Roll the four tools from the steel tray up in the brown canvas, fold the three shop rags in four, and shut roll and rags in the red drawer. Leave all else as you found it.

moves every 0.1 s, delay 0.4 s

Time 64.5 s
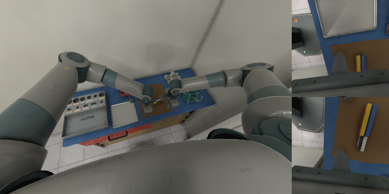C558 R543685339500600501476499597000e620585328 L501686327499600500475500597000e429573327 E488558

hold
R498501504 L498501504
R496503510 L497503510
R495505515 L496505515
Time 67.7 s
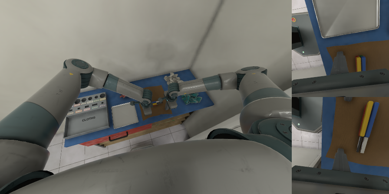C558 R543693339500600501475499597000e618589327 L501693327500600501475499597000e430579325 E488558

R503502485 L503501485
R503502485 L503501484
R503501485 L502501485
R503501485 L502501485
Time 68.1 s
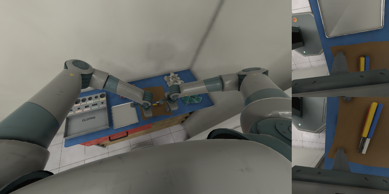C558 R543693336500600501475499597000e620589326 L501693324500600501475499597000e430580325 E488558

R503502485 L502502486
R503502485 L502501486
R503501486 L501501487
hold
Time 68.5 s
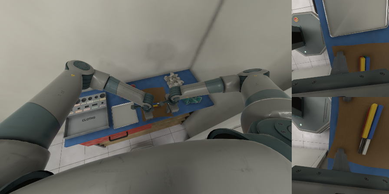C558 R544693333500600501475499597000e621590325 L502693320500600501475499597000e430580325 E488558

hold
hold
hold
R500496499 L499496500499501500500
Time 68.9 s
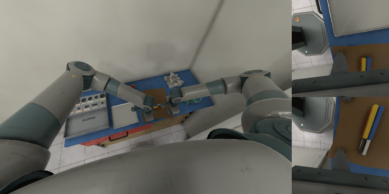C558 R545693329500600501475499597000e622590324 L503693317500600501475499597000e431581325 E488558

R499491502499499499500 L499491505498501500500
R497491509 L498491514
R494493515 L498494522
R493498519 L497499526
R493501519 L497501526
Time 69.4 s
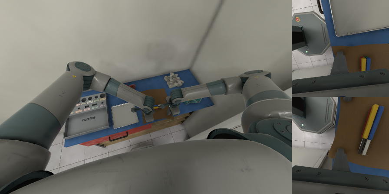C558 R545693328500600500475500597000e622591323 L503693316500600501475499597000e431581325 E488558

R495502514 L497502519
R497503508 L498503511
R499504503 L499504504
R499505500 L500505500e504502499
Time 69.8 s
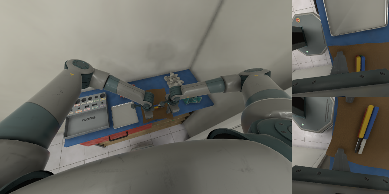C558 R544691332500600500475501597000e621589325 L503691322500600499476501597000e430579325 E488558

hold
hold
hold
hold
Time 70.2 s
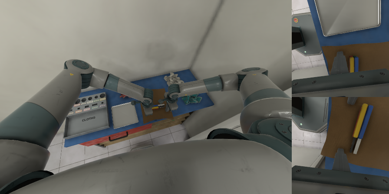C558 R543692336501600499474501597000e619590326 L502692326500600499476501597000e430580325 E488558

hold
R499501499 L499501499
R499502499 L499502499
hold
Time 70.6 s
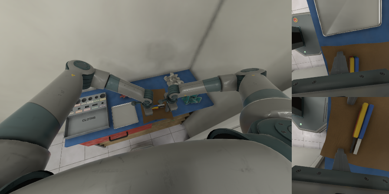C558 R543694336501600500475501597000e619590327 L502694327500600499475501597000e431580325 E488558

L499503499
R500502497 L500503497
R500502496 L500503494
R500502494 L501502492
R500503493 L501502490
R501502491 L502502488
R501502490 L502502487
R501502489 L502502486
R502502489 L502503486
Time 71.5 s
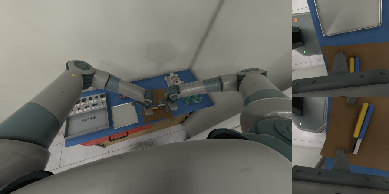C558 R543694336500600500475500597000e619591326 L502694327500600500475500597000e431580325 E488558

R502503490 L502502487
R502503490 L501502487
R502503490 L501503487
R502503489 L501503487
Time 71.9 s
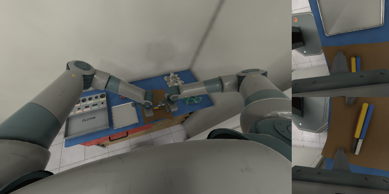C558 R543694335500600500475500597000e619591325 L503694324500600500475500597000e431581325 E488558

R502503489 L502502487
R502503489 L502502486
R502503489 L502503487
R502502489 L502503487
